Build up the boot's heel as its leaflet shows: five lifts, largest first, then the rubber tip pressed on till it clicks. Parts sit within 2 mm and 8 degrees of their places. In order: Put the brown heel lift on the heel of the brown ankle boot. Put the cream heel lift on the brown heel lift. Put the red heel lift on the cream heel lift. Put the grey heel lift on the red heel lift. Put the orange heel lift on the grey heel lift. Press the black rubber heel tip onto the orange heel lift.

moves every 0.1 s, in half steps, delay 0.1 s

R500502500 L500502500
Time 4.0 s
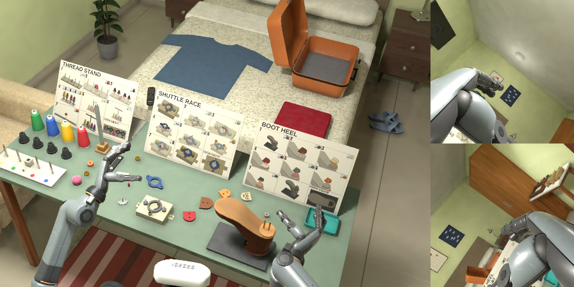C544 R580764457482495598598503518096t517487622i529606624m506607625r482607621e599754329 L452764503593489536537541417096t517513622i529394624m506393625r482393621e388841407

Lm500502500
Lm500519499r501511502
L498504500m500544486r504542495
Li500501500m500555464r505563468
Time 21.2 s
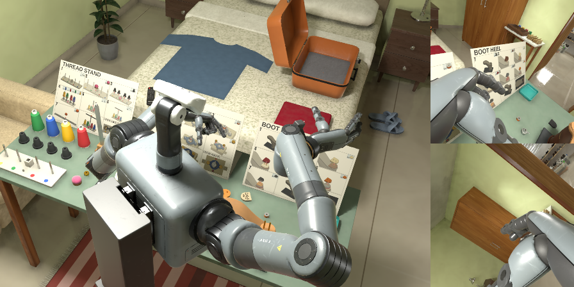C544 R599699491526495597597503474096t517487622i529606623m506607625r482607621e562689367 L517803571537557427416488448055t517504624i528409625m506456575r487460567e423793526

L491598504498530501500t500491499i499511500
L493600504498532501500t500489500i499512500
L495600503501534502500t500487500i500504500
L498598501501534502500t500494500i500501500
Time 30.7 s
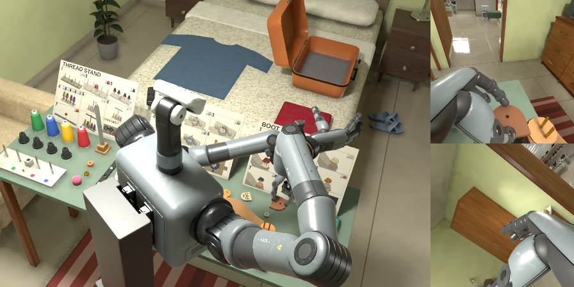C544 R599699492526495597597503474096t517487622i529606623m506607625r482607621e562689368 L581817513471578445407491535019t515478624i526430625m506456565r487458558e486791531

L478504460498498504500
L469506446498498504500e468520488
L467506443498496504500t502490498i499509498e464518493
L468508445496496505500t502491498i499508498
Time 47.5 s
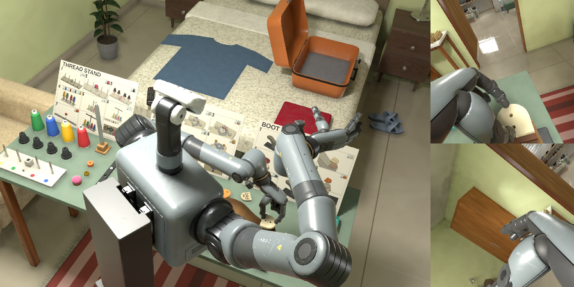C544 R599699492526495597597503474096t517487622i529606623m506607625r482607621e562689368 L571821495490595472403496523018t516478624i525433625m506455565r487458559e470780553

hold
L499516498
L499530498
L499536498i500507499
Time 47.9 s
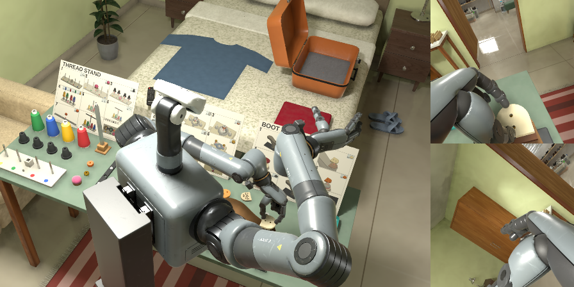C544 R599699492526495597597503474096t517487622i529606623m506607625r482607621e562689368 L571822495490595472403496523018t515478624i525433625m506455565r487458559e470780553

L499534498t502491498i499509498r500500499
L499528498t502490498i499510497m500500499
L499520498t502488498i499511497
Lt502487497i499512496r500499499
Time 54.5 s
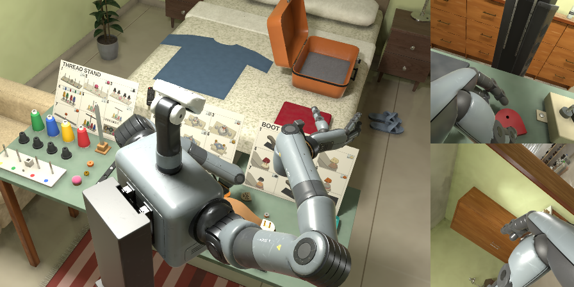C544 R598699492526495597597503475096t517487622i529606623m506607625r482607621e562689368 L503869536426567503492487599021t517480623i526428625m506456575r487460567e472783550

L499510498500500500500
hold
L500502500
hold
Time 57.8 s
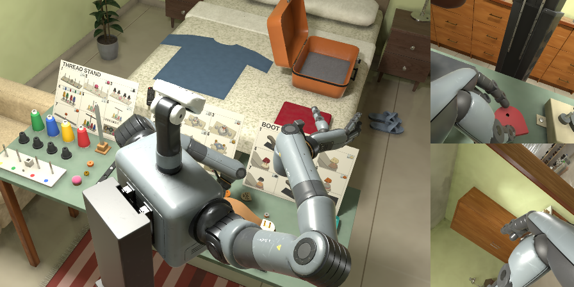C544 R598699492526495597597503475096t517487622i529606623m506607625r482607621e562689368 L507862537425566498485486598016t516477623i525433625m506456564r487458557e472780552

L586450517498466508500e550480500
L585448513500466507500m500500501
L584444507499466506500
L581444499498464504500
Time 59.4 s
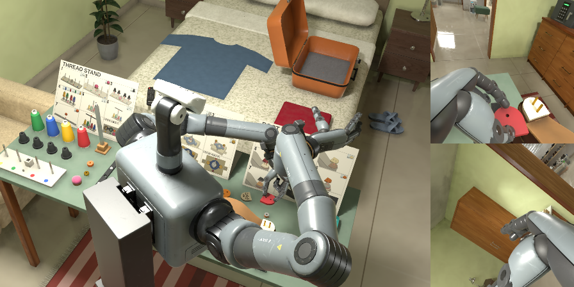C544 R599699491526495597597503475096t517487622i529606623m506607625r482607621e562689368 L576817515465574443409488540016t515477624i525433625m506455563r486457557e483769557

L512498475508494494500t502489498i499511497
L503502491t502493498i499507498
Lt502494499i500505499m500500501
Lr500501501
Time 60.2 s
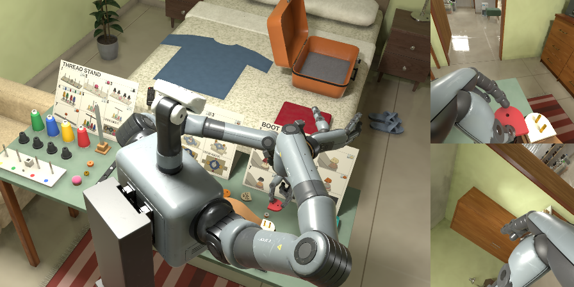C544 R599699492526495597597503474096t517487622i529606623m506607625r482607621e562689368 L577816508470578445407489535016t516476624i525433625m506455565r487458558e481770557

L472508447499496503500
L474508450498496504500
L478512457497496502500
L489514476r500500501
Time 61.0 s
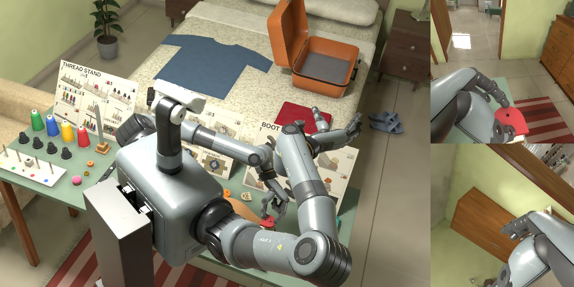C544 R599699492526495597597503474096t517487622i529606623m506607625r482607621e562689368 L571821495471576443406488532016t516476624i525433625m506455565r487458559e476773556

hold
hold
hold
hold
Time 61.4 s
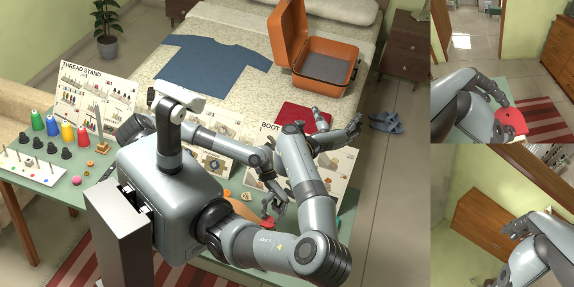C544 R599699492526495597597503474096t517487622i529606623m506607625r482607621e562689368 L571821495471576443406488532016t516476624i525433625m506455565r487458559e476773556

hold
L499500498
hold
hold
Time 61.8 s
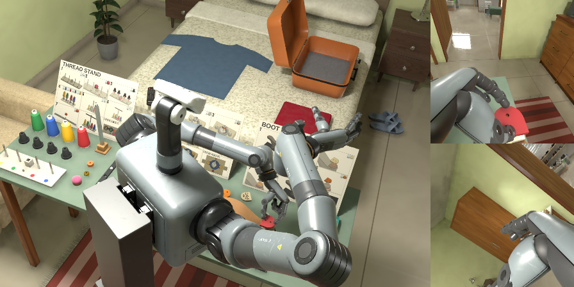C544 R599699492526495597597503474096t517487622i529606623m506607625r482607621e562689368 L571821495471576443406488532016t516476624i525433625m506455565r487458559e476773556

hold
L500520500
L500536500
L499534498
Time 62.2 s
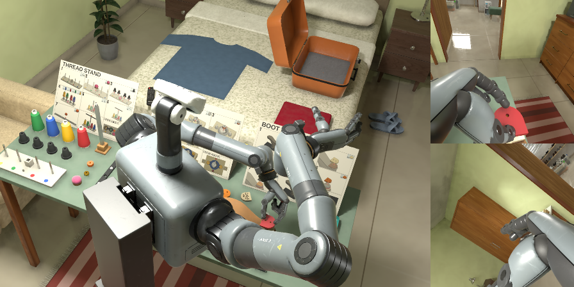C544 R599699492526495597597503474096t517487622i529606623m506607625r482607621e562689368 L571822495471576443406488532016t516476624i525433625m506455565r487458559e476774556

L499524498
L499514498
hold
Li499506498
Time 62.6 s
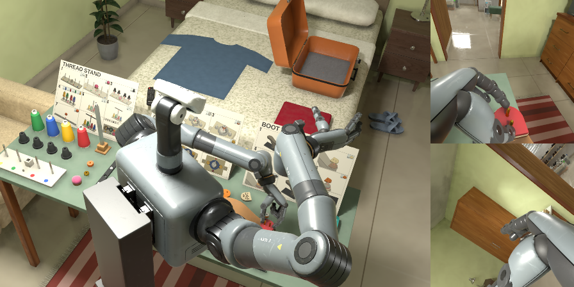C544 R599699492526495597597503474096t517487622i529606623m506607625r482607621e562689368 L571827495471576442406488532016t516477624i525433625m506455565r487458559e477775555

Lt501492499i499508498r500500499
Lt501492498m500500499
Lt501495499i499505499m500501502r500501501
Lt501500499i500499499m500500505r500501505
Lt501503500i500495500m500499507r500502508
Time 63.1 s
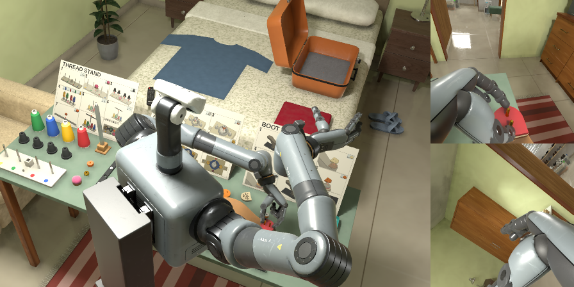C544 R599699492526495597597503474096t517487622i529606623m506607625r482607621e562689368 L570827495471576442406488532016t516477623i525433625m506456567r487459560e476775555

Lt501504500i501494500m500500506
Lt501504501i501494501m500501505r500500504
Lt500502500i500497500
Lr500500501
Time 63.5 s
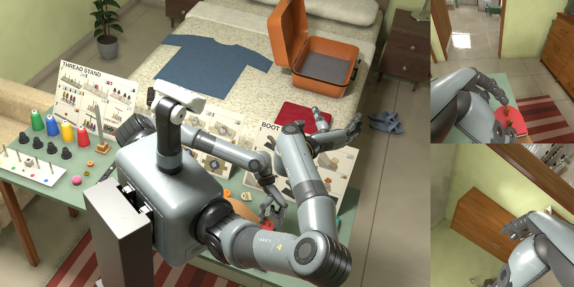C544 R599699491526495597597503474096t517487622i529606623m506607625r482607621e562689368 L570827495471576443406488532023t517481623i526426625m506456575r487460567e476776555

Li500501500
L500498500
L500494500
hold
hold
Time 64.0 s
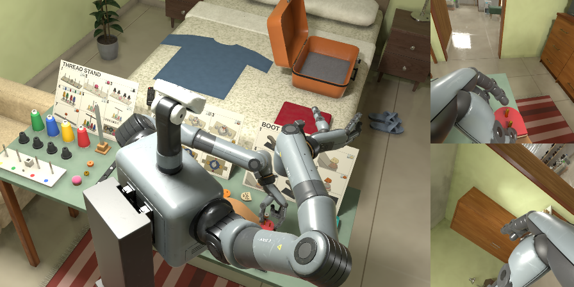C544 R599699492526495597597503474096t517487622i529606623m506607625r482607621e562689368 L570826495471576443406488532022t517481623i526427625m506456575r487460567e476775555

hold
L500480500
L498456504500502500500t500499501
L488442518500508500500
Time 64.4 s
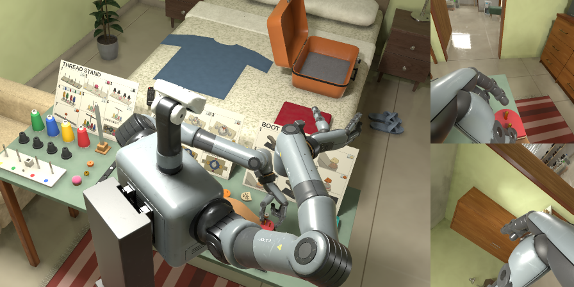C544 R599699492526495597597503474096t517487622i529606623m506607625r482607621e562689368 L570823495471576443406488532022t517481623i526427625m506456575r487460567e476775555

L479442533500518500500t500499500
L471452550500528500500
L466466561498534501500
L471478565497536502500
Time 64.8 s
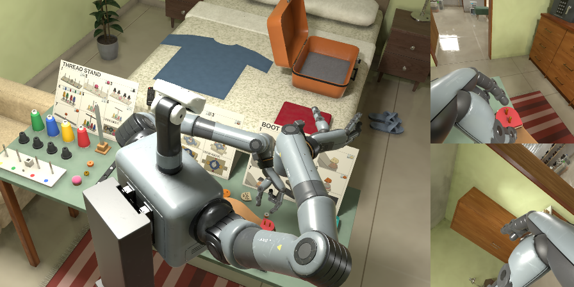C544 R598699491526495597597503475096t517487622i529606623m506607625r482607621e562689368 L565812503463577448412488545021t517479624i526427625m506456575r487460567e475769560

L479486567497536502500
L487496564498538504500
L493508562498538504500
L501520559497536502500
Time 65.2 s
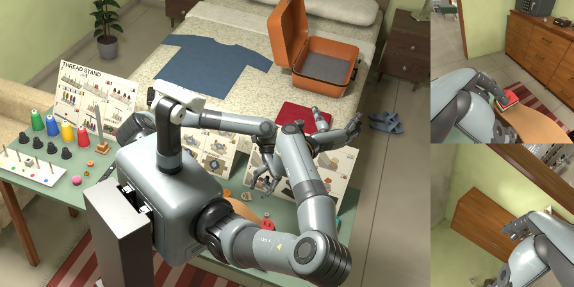C544 R598699492526495597597503474096t517487622i529606623m506607625r482607621e562689368 L560809517449575458427488568021t517479623i526427625m506456575r487460567e479765561

L506532556498536501500
L510542551502538499500
L511550548504536495500
L511556541504534492500
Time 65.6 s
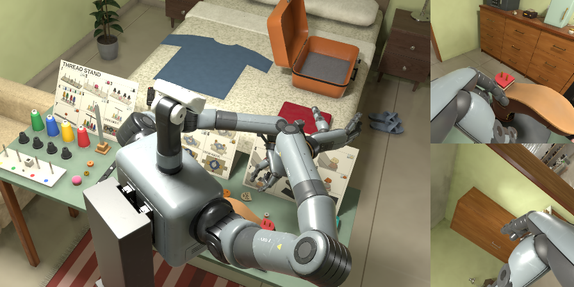C544 R599699492526495597597503474096t517487622i529606623m506607625r482607621e562689368 L561816530440575473448489585021t517479623i526427625m506456575r487460567e492764556

L508562533504534488500
L506564527505534482500
L504566521506530479500
L501566516506528477500
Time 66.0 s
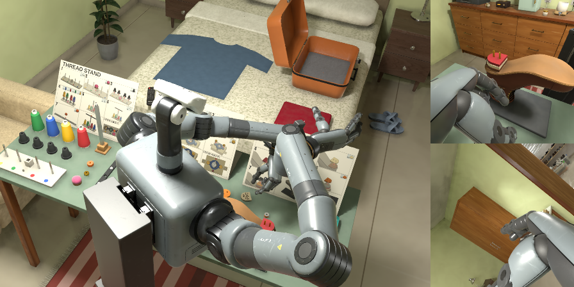C544 R599699491526495596597503474096t517487622i529606623m506607625r482607621e562689368 L563829537444582489469491595021t517479623i526427625m506456575r487460567e504764547

L498566511504526473500
L493564507501524473500e482516509
L492562503500522471500
L489562502500520471500
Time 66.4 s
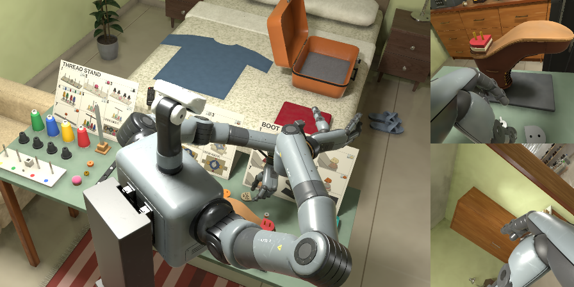C544 R599699491526495597597503474096t517487622i529606623m506607625r482607621e562689368 L562843540459591499485494599021t517479623i526427625m506456575r487460567e504767544

L488558501497520471500
L486556497497518471500
L486554497496516472500
L489546498496514476500
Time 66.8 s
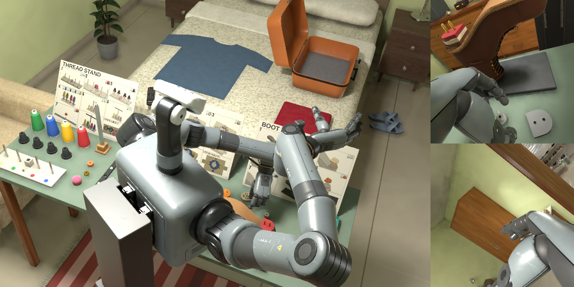C544 R599699492526495597597503475096t517487622i529606623m506607625r482607621e562689367 L560855539480598502499498600021t517479623i526427625m506456575r487460567e496773546

L492534498495510482500
L496518498498506489500
hold
hold
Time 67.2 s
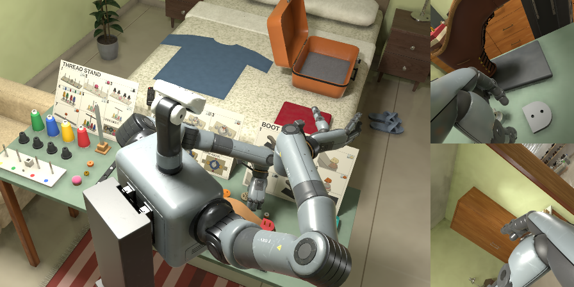C544 R599699492526495597597503475096t517487622i529606623m506607625r482607621e562689368 L559861539492600501505499600021t517479623i526427625m506456575r487460567e491776547

hold
L486514500
L472524502
L463536503
L463542503
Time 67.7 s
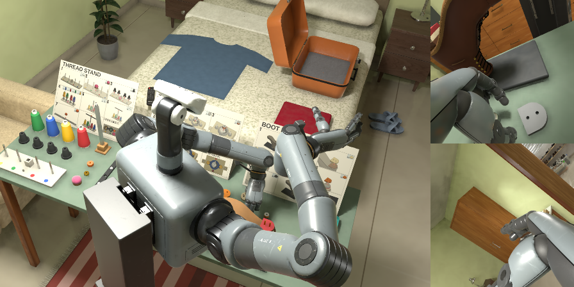C544 R599699491526495597597503474096t517487622i529606623m506607625r482607621e562689367 L556863539491600501505499600021t517479623i526427625m506456575r487460567e489777547

L475540502500498500500
L490532499
L499520498
hold
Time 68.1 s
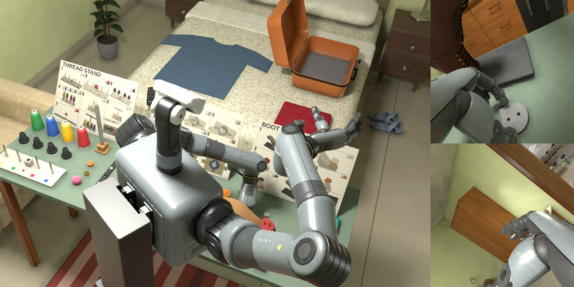C544 R598699492526495597597503474096t517487622i529606623m506607625r482607621e562689368 L551871539491600501504500600021t517479623i526427625m506456575r487460567e486780546

hold
Lt500501500
hold
hold
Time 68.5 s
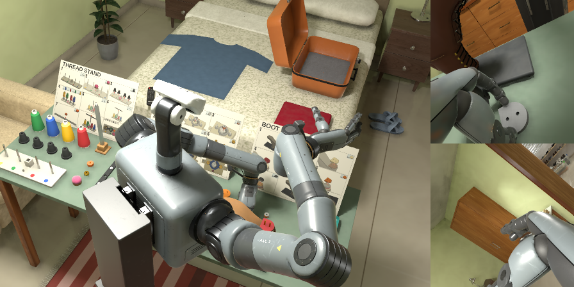C544 R598699491526495597597503474096t517487622i529606623m506607625r482607621e562689368 L551871539491600501504499600021t517480623i526427625m506456575r487460567e486780546

Lt500498501i500501500
Lt500496501
Lt500496500
Lt500495500
Lt500494500
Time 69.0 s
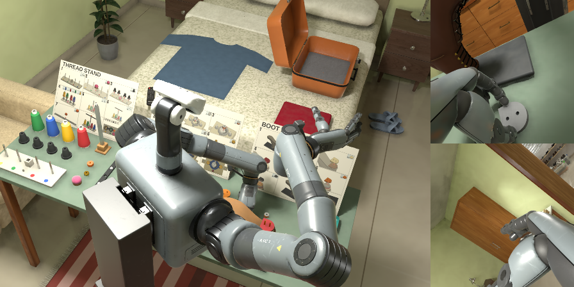C544 R598699491526495597597503474096t517487622i529606623m506607625r482607621e562689368 L551871539491600501504499600019t517478624i526427625m506456575r487460567e486780546

hold
Lt500494500
Lt500494499
Lt500494499
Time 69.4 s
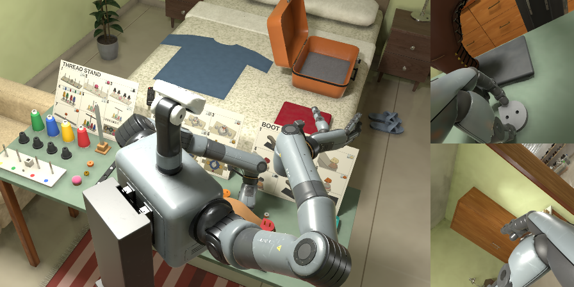C544 R598699491526495597597503474096t517487622i529606623m506607625r482607621e562689368 L551871539491600501504499600016t517474624i526427625m506456575r487460567e486780546

Lt500494499
Lt500497499i499505499
Lt501492498i499509498m500500498r500500498
Lt501487497i499514497m500500497r500500497
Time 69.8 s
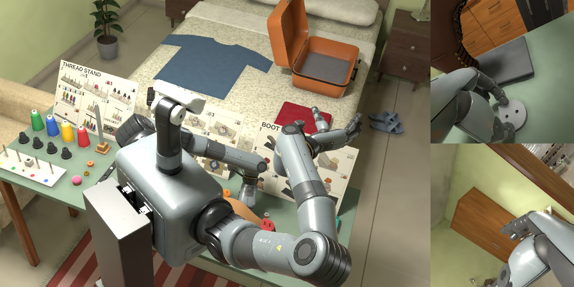C544 R598699491526495597597503474096t517487622i529606623m506607625r482607621e562689368 L551871539491600501504499600014t517473624i526428625m506456575r487460567e486780546

Li499514497m500500497r500500497
Lm500500497r500500497
Lt502486496m500500497r500500497
Lm500500497r500500497
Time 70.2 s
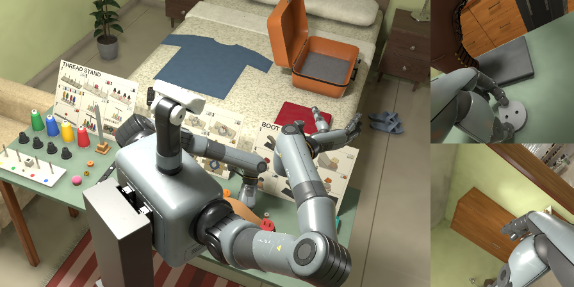C544 R598699491526495597597503474096t517487622i529606623m506607625r482607621e562689368 L551871539491600501504499600013t516472624i526429625m506456570r487460562e486780546

hold
Lm500500497r500500497
L500504500
L500486500e489486519
L503462501m500500497r500499498
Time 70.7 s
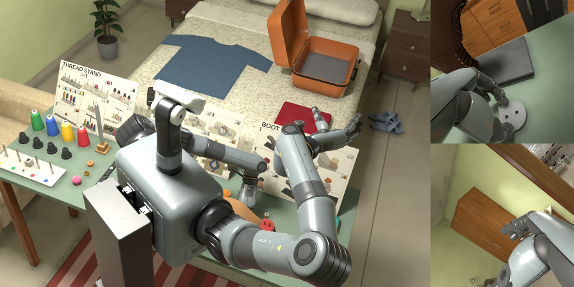C544 R599699491526495597597503474096t517487622i529606623m506607625r482607621e562689367 L551871539491600501504499600013t515472624i526428625m506456567r487460559e486780547

L517442501501490504500
L529436497501478512500
L540436495500470514500m500499499r500499499
L545440496500466514500
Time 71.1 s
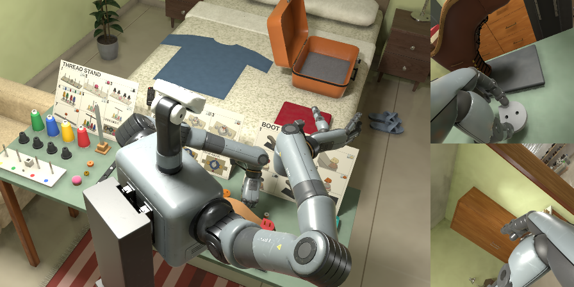C544 R598699492526495597597503475096t517487622i529606623m506607625r482607621e562689368 L554860539487599501496499600013t515472623i526428625m506456564r487459557e484776551

L545442496500466514500
L545444496500466514500
L543442496499466513500
L540442495498464511500
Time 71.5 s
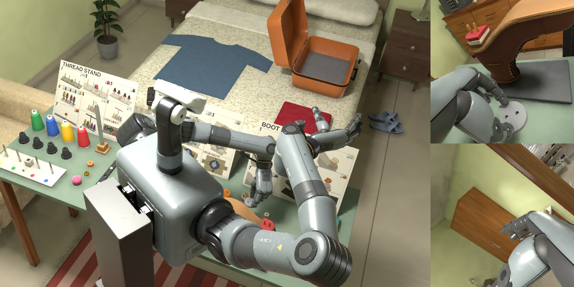C544 R599699492526495597597503474096t517487622i529606623m506607625r482607621e562689368 L563846538477597496471497596014t515472623i526428625m506455564r487458556e488772552

L540442495497464509500e504474517
L540440495497464507500
L537440494497464507500
L534440494496462505500
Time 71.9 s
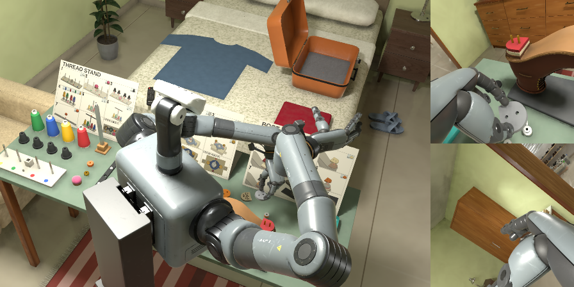C544 R599699491526495597597503474096t517487622i529606623m506607625r482607621e562689367 L572833536472595488447496585014t515472623i526428625m506455564r487458556e490768554

L533440492496462505500
L529442490498464504500
L528442491498464501500
L527442489497462499500
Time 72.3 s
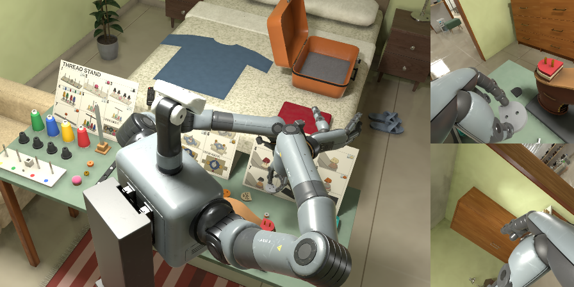C544 R599699492526495597597503475096t517487622i529606623m506607625r482607621e562689367 L580818534473594477424494565014t515472623i526428625m506455564r487458556e487764558

L524442489497462499500
L521444488500462500500e482476519
L518446488502462499500
L517446486502462499500
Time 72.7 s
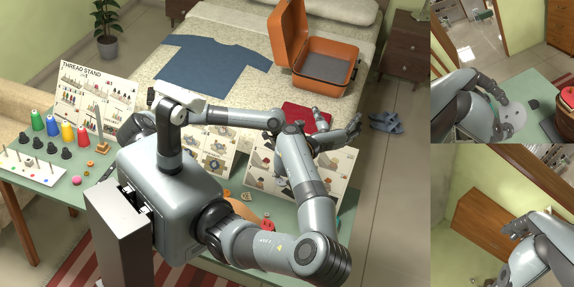C544 R599699492526495597597503475096t517487622i529606623m506607625r482607621e562689367 L584806532480593470410495544014t515472623i526428625m506455564r487458556e484761561

L514448486503464498500
L513452484503464498500
L509456484503462498500
L507458481506462498500
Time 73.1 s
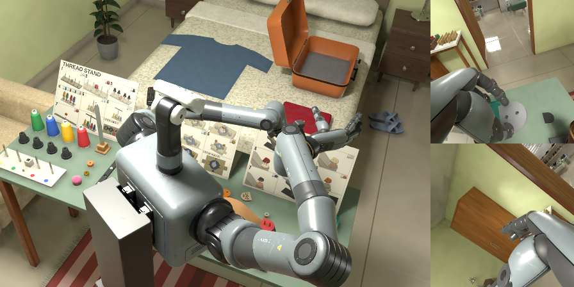C544 R599699492526495597597503475096t517487622i529606623m506607625r482607621e562689368 L588793528491594468401495514014t515472623i526428625m506455564r487458556e480757564

L504460481506464498500
L501464480506464498500
L498468479509464499500
L496474479509464499500
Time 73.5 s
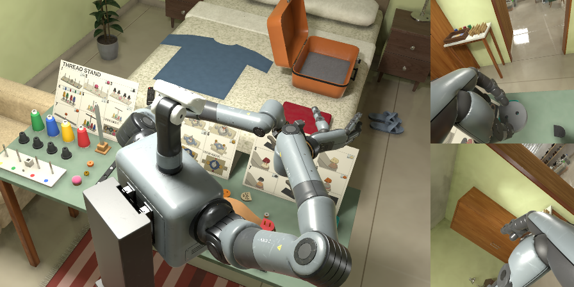C544 R599699492526495597597503475096t517487622i529606623m506607625r482607621e562689368 L589785525499596471401496489014t515472623i526428625m506455564r487458556e480756564

L492480477508464502500
L489486476508464502500
L486492476508464502500
L481498474508464502500
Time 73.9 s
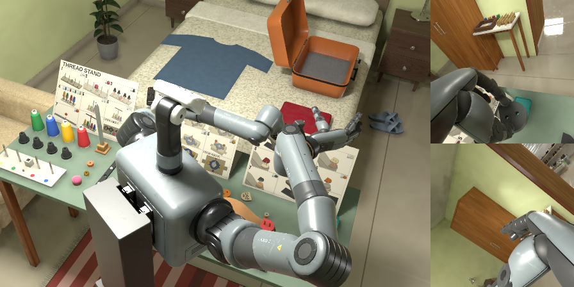C544 R599699492526495597597503474096t517487622i529606623m506607625r482607621e562689368 L587780520507598479409498459014t515472623i526428625m506455564r487458556e484756563

L475506473508464504500e529492490
L472516473508464504500
L467526472508464504500
L461536471506464506500
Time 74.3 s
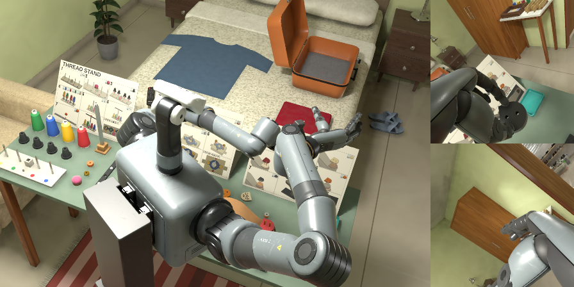C544 R599699492526495597597503474096t517487622i529606623m506607625r482607621e562689368 L582782515509599487423499436014t515472623i526428625m506455564r487458556e489757560

L455550468506464506500
L449562467506464506500
L442574467504464507500
L438582469503466505500e501544473
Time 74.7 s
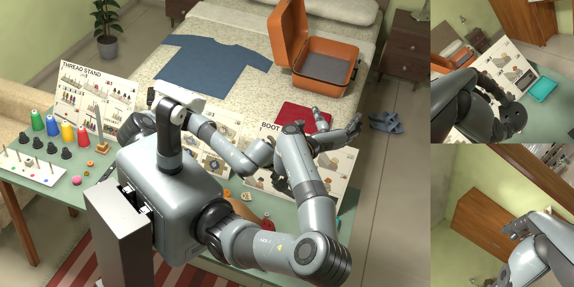C544 R599699492526495597597503474096t517487622i529606623m506607625r482607621e562689368 L573791509509599493441500419014t515472623i526428625m506455564r487458556e492763556

L440586471502470503500e493540476
L443584473502476503500e497524485
L455570479502482503500e504504495
L467552486501486502500e504496499
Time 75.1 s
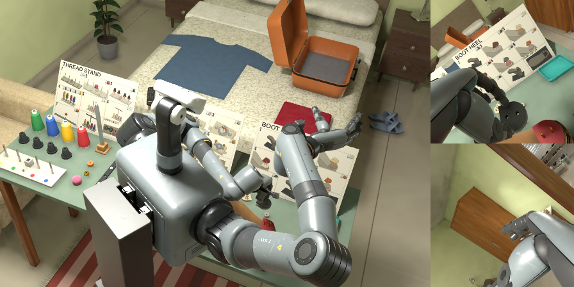C544 R599699491526495597597503474096t517487622i529606623m506607625r482607621e562689368 L560808503508600497461500408014t515472623i526428625m506455564r487458556e490771551

L481530493498492501500e503496501
hold
hold
hold
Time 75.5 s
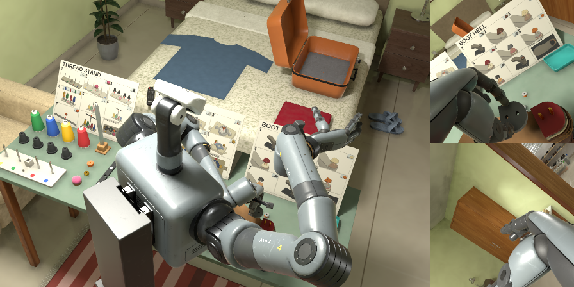C544 R599699491526495597597503474096t517487622i529606623m506607625r482607621e562689368 L556815501507600497467500406014t515472623i526428625m506455564r487458556e491771551

L517506489498494497500
L534510475494490492500
L543512467495488489500
L540516471495488489500
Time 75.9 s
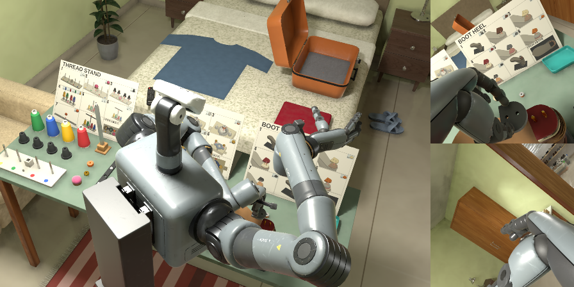C544 R598699492526495597597503474096t517487622i529606623m506607625r482607621e562689367 L559816498510599496470499404014t515472623i526428625m506455564r487458556e493773548

L526518481494492492500
L510516493497496495500
L502514499
L498512501
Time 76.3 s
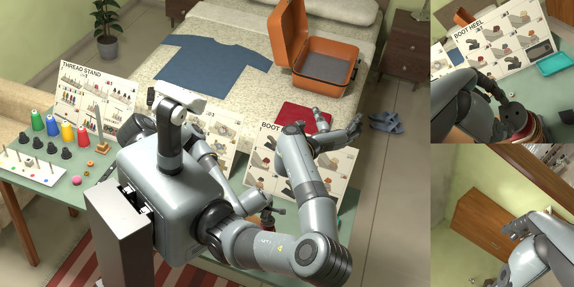C544 R599699491526495597597503474096t517487622i529606623m506607625r482607621e562689367 L566819494516599494477498403014t515472623i526428625m506455564r487458556e496776543

L500508500
hold
hold
hold
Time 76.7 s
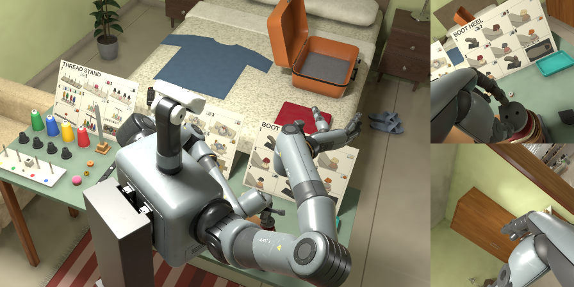C544 R599699492526495597597503474096t517487622i529606623m506607625r482607621e562689367 L566820494516598494477498403014t515472623i526428625m506455564r487458556e496776543

L500516500e504494502
L500528500
L501526502
L500518500
